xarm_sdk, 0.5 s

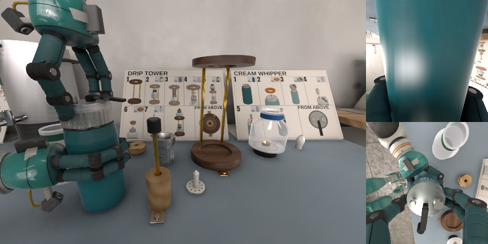R 445 101 190, 0 -1 -100, 99 -14 0, 65, tips 0 -44 145, 12 38 146, -12 38 146. L 459 62 100, 37 -93 -1, 93 37 0, 32, tips 0 27 144, 12 -22 144, -12 -22 144. Base. Head -10 17. Camera 194 -17 229, 94 -17 -30, -17 -98 0
right.set_servo_cartesian([445.3, 101.1, 190.3, 179.7, 0.6, 82.0])
right.set_gripper_position(440)
right.move_thumb(0.0, -44.3, 145.3)
right.move_index(11.5, 37.7, 146.4)
right.move_middle(-11.5, 38.4, 146.4)
left.set_servo_cartesian([458.8, 61.9, 100.3, 159.6, 89.2, 91.4])
left.set_gripper_position(217)
left.move_thumb(0.0, 26.8, 144.0)
left.move_index(11.5, -22.5, 143.9)
left.move_middle(-11.5, -22.3, 144.3)
base.move(0.0, 0.0, 0.0)
head.move(-10.1, 17.3)

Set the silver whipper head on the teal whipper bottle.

right.set_servo_cartesian([446.4, 98.6, 189.2, 179.6, 0.2, 31.0])
right.set_gripper_position(339)
right.move_thumb(0.0, -17.7, 140.4)
right.move_index(11.5, 16.5, 142.3)
right.move_middle(-11.5, 16.0, 142.3)
left.set_servo_cartesian([458.6, 60.8, 99.9, 158.9, 89.2, 90.7])
left.set_gripper_position(113)
left.move_thumb(0.0, 3.0, 135.1)
left.move_index(11.5, -14.8, 142.8)
left.move_middle(-11.5, -12.9, 142.9)
base.move(0.1, 0.0, 0.0)
head.move(-10.1, 17.2)
